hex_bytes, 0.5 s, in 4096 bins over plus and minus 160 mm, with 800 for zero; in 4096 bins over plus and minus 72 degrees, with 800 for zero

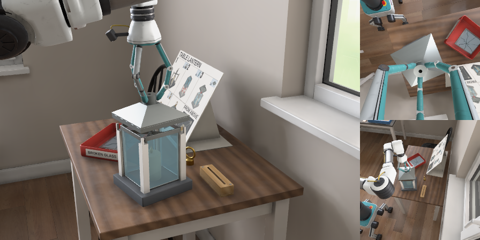R -87 337 1096, 3 100 2, 34 -3 94, 29, tips 0 -18 197, 17 11 198, -20 12 199. Base. Camera 605, 0 35 94, 100 1 0

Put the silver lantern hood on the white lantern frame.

8078038A0800800800DA78007F480D80080080080280F800800800800
